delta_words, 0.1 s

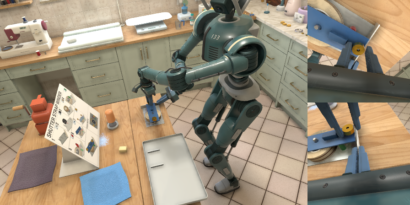R -76 857 1107, -88 45 -16, -18 0 98, 3. L -130 832 1083, 0 100 -1, -44 1 90, 31. Base. Camera 880, -8 61 79, 99 13 0

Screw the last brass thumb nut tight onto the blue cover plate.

R right 0 close 3 L right 0 ccw 29 close 16
